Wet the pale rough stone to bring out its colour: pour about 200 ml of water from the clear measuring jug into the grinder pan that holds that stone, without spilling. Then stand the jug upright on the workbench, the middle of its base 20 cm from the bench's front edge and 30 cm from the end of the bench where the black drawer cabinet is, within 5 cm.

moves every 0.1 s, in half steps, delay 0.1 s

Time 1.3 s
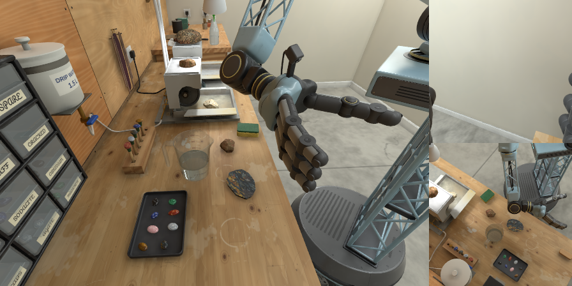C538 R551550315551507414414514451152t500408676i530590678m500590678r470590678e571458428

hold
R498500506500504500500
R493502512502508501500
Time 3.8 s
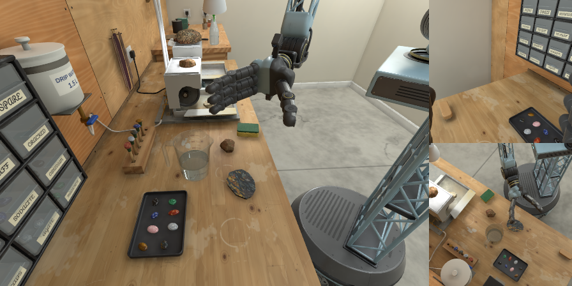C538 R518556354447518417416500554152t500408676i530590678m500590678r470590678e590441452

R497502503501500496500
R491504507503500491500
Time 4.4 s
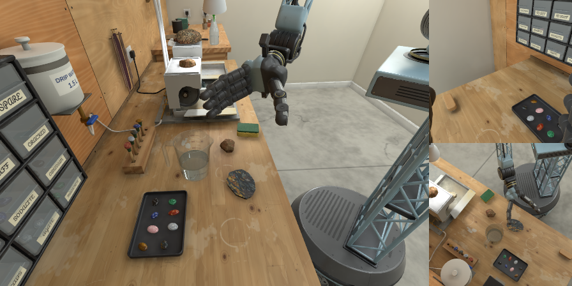C538 R514560357452531418417513554152t500408676i530590678m500590678r470590678e592439452

R470520523509504465500
R471518521509506465500
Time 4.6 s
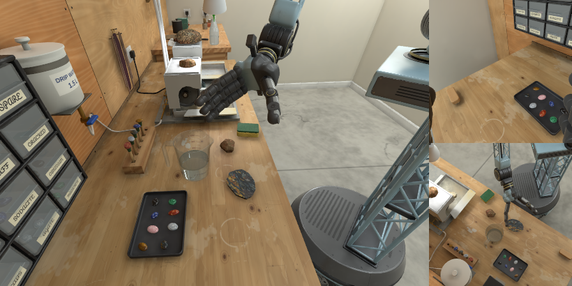C538 R510562360456540420420523555152t500408676i530590678m500590678r470590678e593438453

R471518521511508464500t500501500i500499500m500499500r500499500
R471518521513508466500
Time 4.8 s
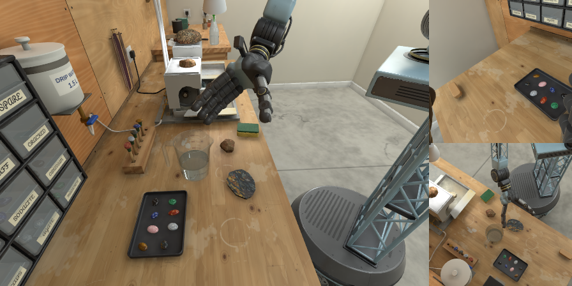C538 R507565363460548422425532558152t500408676i530590678m500590678r470590678e593438453

R471518519514510467500e501488462
R472518517514512467500e500482438
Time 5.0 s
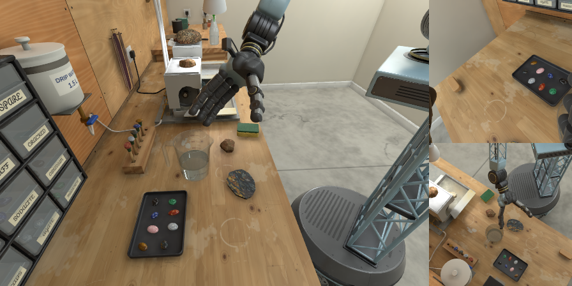C538 R504567365464556426431538562152t500409676i530589678m500589678r470589678e593437450

R473516515516516470500e501482428
R473516515517518472500
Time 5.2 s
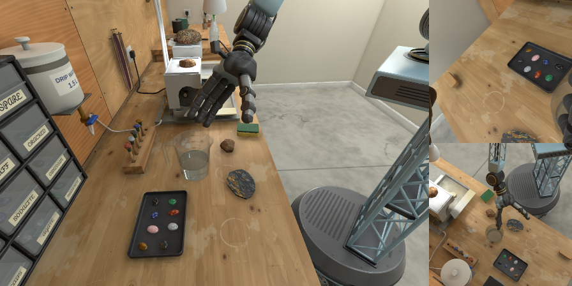C538 R502569366466562429437541566152t500409676i530589678m500589678r470589678e593436446

R474516518519518473500
R474516518521520474500
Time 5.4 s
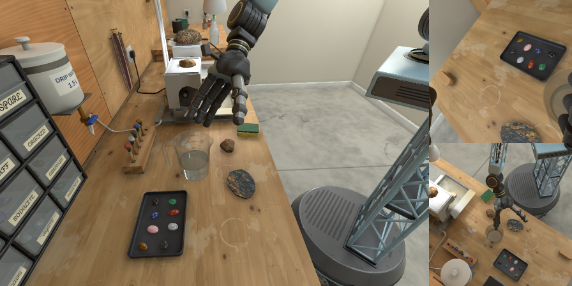C538 R499571369470571437449544574152t500409676i530589678m500589678r470589678e593435435

R475516514523522479500
R475516514522524481500e500496419
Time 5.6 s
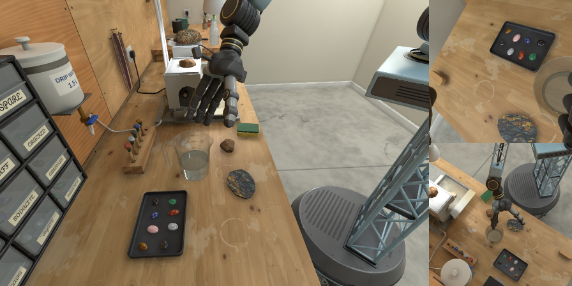C538 R496573371472578445458542581152t500409676i530589678m500589678r470589678e592434426

R475516514523526483500e499500427
R477518515525526484500e499504427
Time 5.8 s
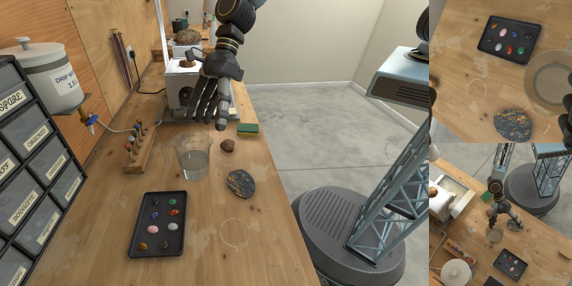C538 R494575373472583451466539586152t500409676i530589678m500589678r470589678e592434422

R478518513524528488500e501508423
R478518513523528489500e500510421
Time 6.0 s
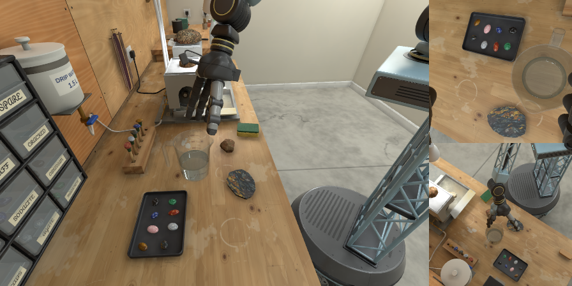C538 R491576374473588462477533592152t500409676i530589678m500589678r470589678e592434415

R478520513524528494500e501512417
R477520515525530496500t500501500i500499500m500499500r500499500e502516413
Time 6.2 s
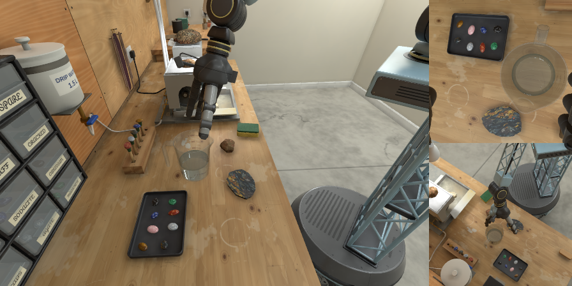C538 R488579377472593474490524597152t500409676i530589678m500589678r470589678e592436403

R480520514526530499500t500503501e505520412
R481520512525530503500t500501500e506524408
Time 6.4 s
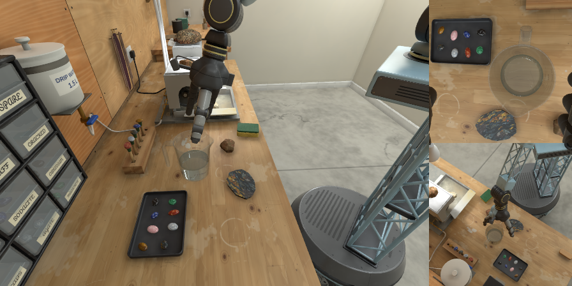C538 R485581379471595486501515599152t500410676i530588678m500588678r470588678e592438394

R481518512522528504500
R485516511519524505500
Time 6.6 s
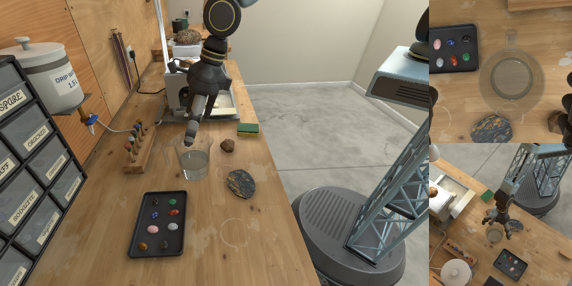C538 R483583380469595496512508599152t500410676i530588678m500588678r470588678e592441385

R488512508515516506500
R494508504511510504500
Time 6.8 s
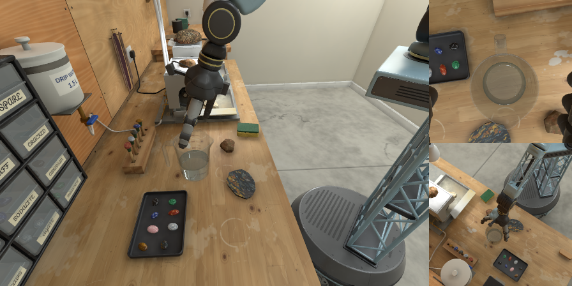C538 R482584381467595502517503598152t500410676i530588678m500588678r470588678e593443381

R499504504506506502500
hold
